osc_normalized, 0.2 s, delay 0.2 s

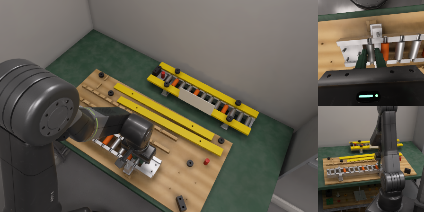R 276 -329 64, 0 0 -100, 74 67 0, 20. Base. Camera -32 -258 905, 51 -21 -84, -28 -96 6

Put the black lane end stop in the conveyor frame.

[0.003, -0.005, 0.053, 0.000, 0.000, 0.000, 0.40, 0.000, 0.000, 0.000]
